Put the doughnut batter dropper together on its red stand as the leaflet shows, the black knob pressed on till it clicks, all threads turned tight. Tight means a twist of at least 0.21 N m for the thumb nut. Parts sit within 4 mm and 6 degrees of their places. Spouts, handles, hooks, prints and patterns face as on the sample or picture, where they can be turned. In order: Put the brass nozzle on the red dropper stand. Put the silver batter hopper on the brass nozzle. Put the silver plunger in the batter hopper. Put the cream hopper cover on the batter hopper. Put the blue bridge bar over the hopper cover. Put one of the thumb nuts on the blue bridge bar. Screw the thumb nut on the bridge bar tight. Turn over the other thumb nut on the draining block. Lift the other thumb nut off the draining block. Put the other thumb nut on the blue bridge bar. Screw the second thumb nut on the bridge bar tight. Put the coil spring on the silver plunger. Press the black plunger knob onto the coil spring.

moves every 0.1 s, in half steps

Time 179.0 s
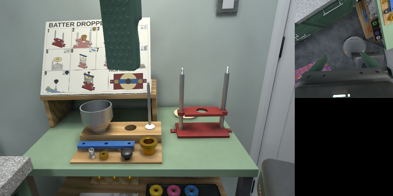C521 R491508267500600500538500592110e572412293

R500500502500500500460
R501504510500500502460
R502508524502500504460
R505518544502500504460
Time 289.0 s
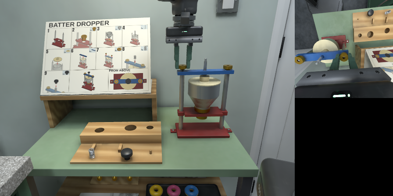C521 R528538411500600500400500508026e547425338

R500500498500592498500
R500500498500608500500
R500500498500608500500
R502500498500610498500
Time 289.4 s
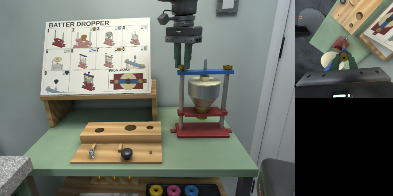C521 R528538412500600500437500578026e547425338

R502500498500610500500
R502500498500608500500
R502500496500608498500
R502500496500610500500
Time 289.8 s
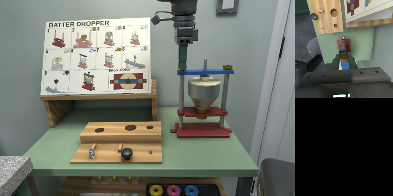C521 R528538412500600500515500599026e546425338

R502500496500610500500
R502500496500610500500
R502500496500610500500
R502500496500608500500
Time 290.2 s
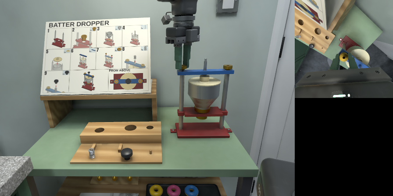C521 R528538412500600500577500564026e547425338

R502500496500608500500
R502500496500610500500
R500500496500610500500
R500500496500608500500
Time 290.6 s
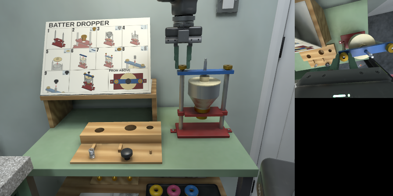C521 R528538412500600500597500476026e546425338

R500500496500608500500
R500500496500610500500
R500500496500610500500
R500500496500610500500
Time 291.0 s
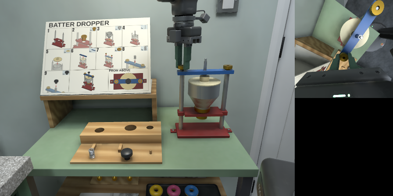C521 R528538412500600500548500412026e546425339

R500500496500610500500
R500500496500608500500
R500500496500608500500
R500500496500610500500
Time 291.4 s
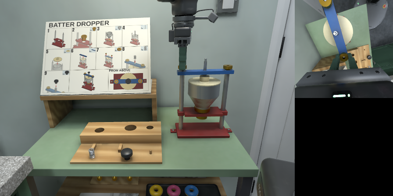C521 R528538412500600500478500402026e547425339

R500502496500602500512
R500502496500568500500
R500500498500532500500
hold
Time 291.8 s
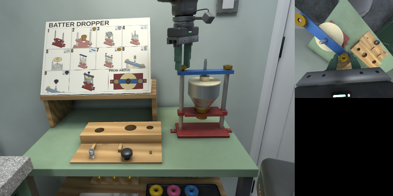C521 R528538411500600500431500427037e546425339

R500500498500494500500
R500498498500454500500
R500498498500412500500
R500498498500394500500
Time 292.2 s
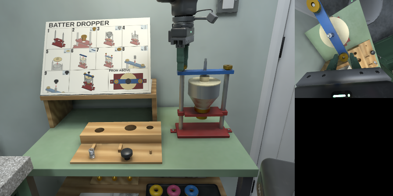C521 R528538412500600500469500405038e546425339

R500498498500392500500
R500498498500392500500
R502498498500390502500
R502496496500390502500
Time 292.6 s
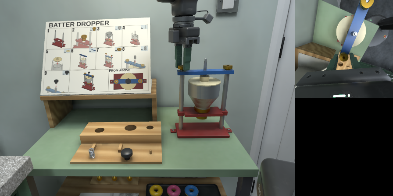C521 R528538412500600500549500413038e546425339

R500496496500392500500
R500498498500392500500
R500500498500390500500
R500498498500390500500
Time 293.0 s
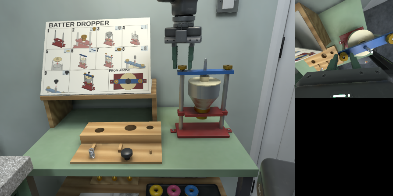C521 R528538412500600500597500478038e546425339

R500498496500392500500
R500498498500392500500
R500498498500390500500
R500498498500390500500
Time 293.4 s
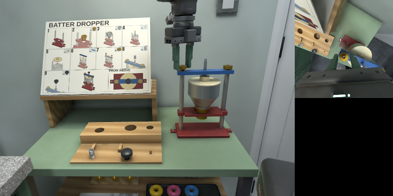C521 R528538412500600500588500548038e546425339

R502498496500392500500
R502498496500392500500
R500500498500390500500
R500500498500390500500
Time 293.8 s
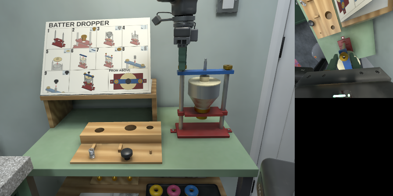C521 R528538412500600500514500599038e546425339

R500498498500392500500
R500498496500392500500
R500498498500390500500
R500498498500390500500
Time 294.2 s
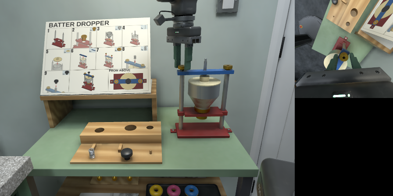C521 R528538412501600500436500577038e546425339

R502498498500392500500
R500498496500392502500
R500498496500394502483
R500500498500414500500
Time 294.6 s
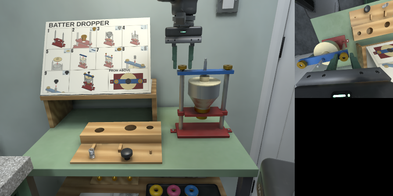C521 R528538411500600500400500508038e547425338

R502500498500440500500
R500498498500468500500
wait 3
R500498498500500500490
hold
hold
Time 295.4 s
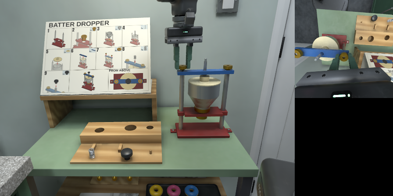C521 R528538412500600500401500488027e546425339

R500498498502546500500
R500498498502592500500
R500498498500608500500
R500498498500608500500
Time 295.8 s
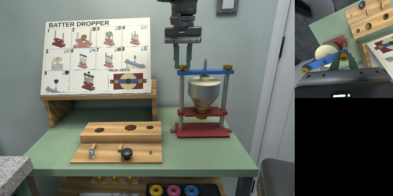C521 R528538412500600500405500532026e546425339

R500498498500608500500
R500498498500610500500
R502498498500610498500
R502498498500608498500
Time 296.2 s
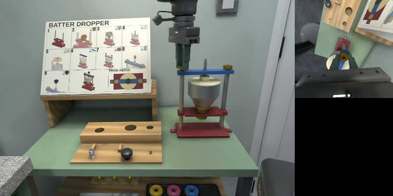C521 R528538412500600500459500591026e546425339

R502498496500608500500
R502498496500610500500
R502498496500610498500
R502498496500610500500
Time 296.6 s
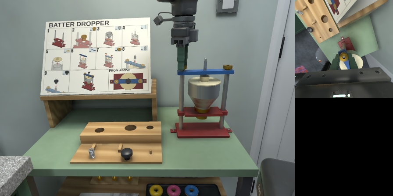C521 R528538412500600500540500592026e546425339

R500498496500608500500
R500498496500608498500
R500498496500610500500
R502498496500610500500
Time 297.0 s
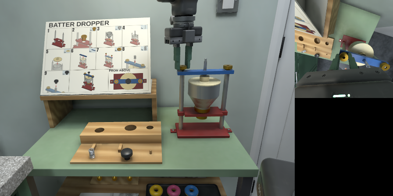C521 R528538412500600500597500523026e546425339

R502498496500608500500
R500498496500608500500
R500498496500610500500
R500498496500610500500
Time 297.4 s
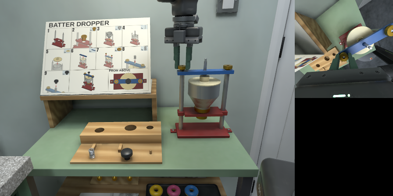C521 R528538412500600500582500443026e547425339

R500498496500610500500
R500498496500610500500
R500498496500608500500
R500498496500608500500
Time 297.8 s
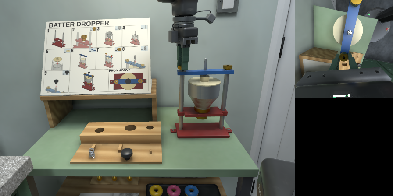C521 R528538412500600500514500401026e547425338

R500498496500610500500
R500498496500606500511
R500498496500586500500
R500498498500560500500
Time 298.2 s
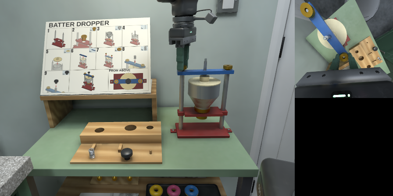C521 R528538412500600500442500419035e546425338

R500498498500532500500
R500498498500504500500
R500498498500456500500
R500498498500412500500
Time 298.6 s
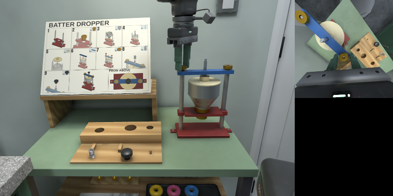C521 R528538412500600500442500419037e546425339

R502500498500394500500
R502500498500392500500
R500498496500390500500
R500498496500390500500
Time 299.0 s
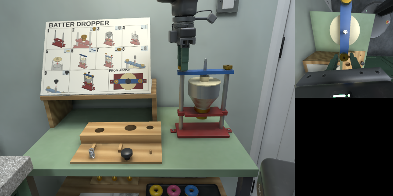C521 R528538412500600500520500402037e546425339

R500498496500390500500
R500498498500392500500
R500498498500392500500
R500498498500390500500
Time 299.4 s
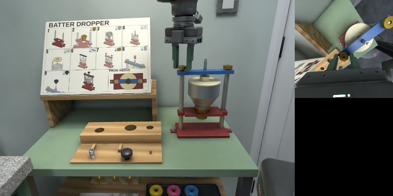C521 R528538412500600500580500440037e546425339

R502498498500390500500
R502498498500392500500
R500498496500392500500
R500500496500390500500
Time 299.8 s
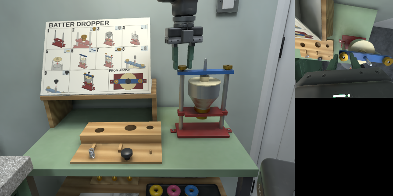C521 R528538412500600500596500528037e547425339

R500500496500390500500
R500498498500392500500
R500498498500392500500
R500498498500392500500
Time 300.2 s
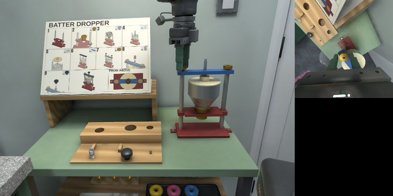C521 R528538412500600500544500590037e546425339

R500498498500390500500
R500498496500390500500
R500498496500392500500
R502498498500392500500
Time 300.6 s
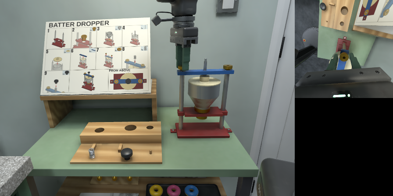C521 R528538411500600500463501593037e546425339

R502498498502390500500
R500498498500390500500
R500498496500392500500
R500500498500396502483
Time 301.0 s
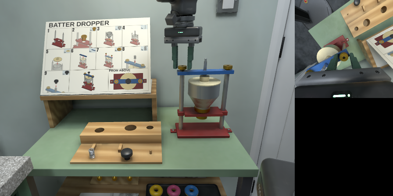C521 R528538412501600500407501536037e546425339

R500498498500414502500
R500498498500438500500
R500498496500468500500
R500498496500490500500
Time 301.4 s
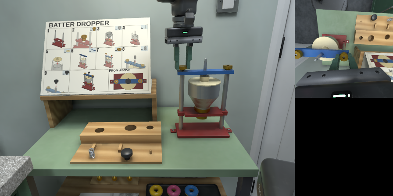C521 R528538412500600500401500488026e546425339

hold
R500498496500500500492
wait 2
R500498498500546500500
R500498498500592500500
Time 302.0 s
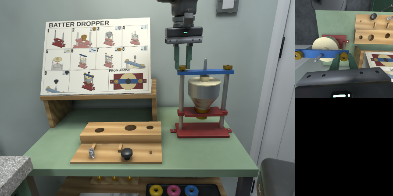C521 R528538412500600500400500492026e546425339

R500498496502608500500
R500498496502610500500
R500498496500610500500
R500498496498608500500
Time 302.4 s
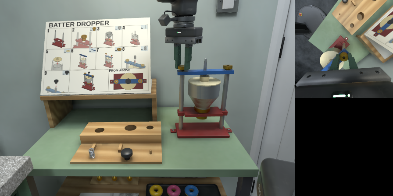C521 R528538412500600500433500575026e546425338

R500498496500608500500
R500498496500610500500
R500498496500610500500
R500498496500608500500
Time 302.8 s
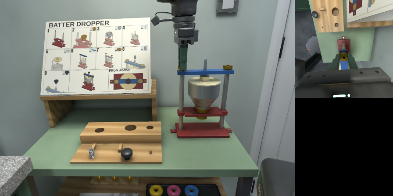C521 R528538412500600500500500600026e546425338

R500498496500608500500
R500498496500610500500
R500498496500610500500
R500498496500610500500
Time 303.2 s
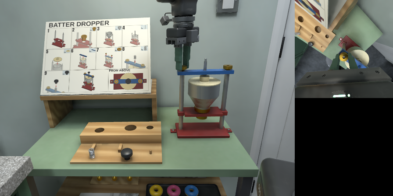C521 R528538412500600500573500568026e546425339

R500498496500610500500
R500498496500608500500
R500498496500608500500
R500498496500610500500
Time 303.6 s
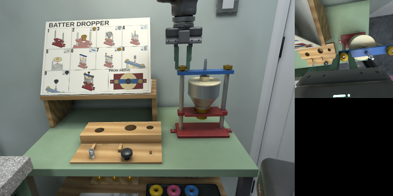C521 R528538412500600500598500482026e546425339

R500498496500610500500
R500498496500608500500
R500498496500608500500
R500498496500610500500
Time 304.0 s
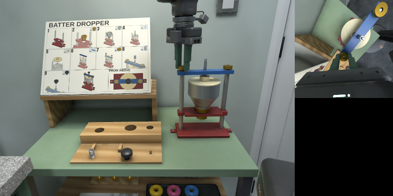C521 R528538412500600500553500415026e546425339

R500498496500610498500
R500498496500610498500
R500498496500610500500
R500498496500604500512
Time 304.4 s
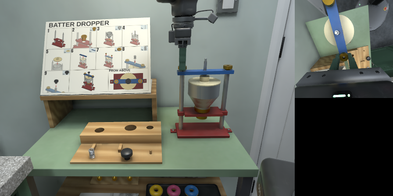C521 R528538412500600500472500404026e546425339

R500498496500586500500
R500498496500562500500
R500498496500532500500
R500498496500502500500
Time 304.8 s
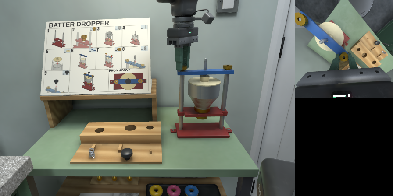C521 R528538412500600500431500427026e546425339

R500498496500456500500
R500498496500412500500
R500498498500392500500
R502500500500390500500
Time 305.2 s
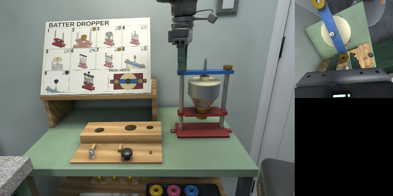C521 R528538411500600500469500405038e546425339

R502500498500392500500
R500498498500392502500
R500498498500390502500
R502498498500390500500
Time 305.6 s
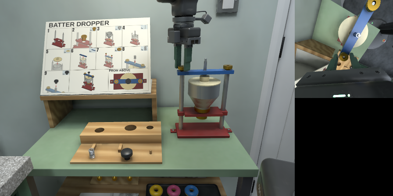C521 R528538412500600500558500418038e546425339

R502498496500392500500
R500498496500392500500
R500498498500392500500
R500498498500390500500
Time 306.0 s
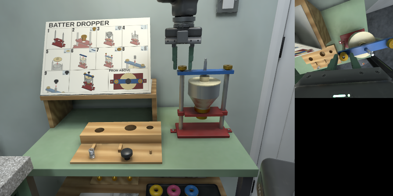C521 R528538412500600500599500487038e546425339

R500500498500390500500
R500498496500392500500
R500498496500392500500
R500498498500390500500
